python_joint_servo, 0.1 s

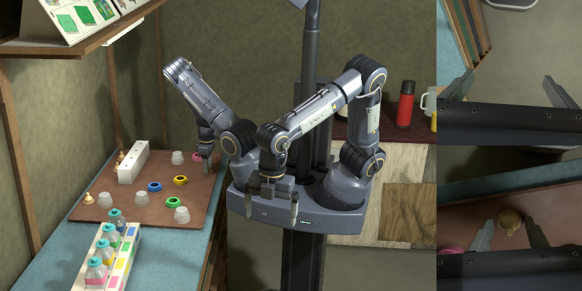R joints 116 39 -28 108 60 37 -106, -220 -452 24, 0 0 -100, 99 16 0, 50. L joints -36 34 -6 88 -15 69 38, 444 14 280, 0 0 -100, 0 100 0, 110. Torso joints 563. Base. Camera 1516 304 988, -84 -34 -41, -37 93 -1
right.servo_j([2.022, 0.676, -0.493, 1.891, 1.046, 0.652, -1.842])
right.gripper.move(0.050)
left.servo_j([-0.625, 0.594, -0.099, 1.540, -0.261, 1.206, 0.655])
left.gripper.move(0.110)
torso.move(0.563)
base.move(0.000, 0.000, 0.000)

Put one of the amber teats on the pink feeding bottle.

right.servo_j([2.027, 0.685, -0.485, 1.889, 1.056, 0.645, -1.850])
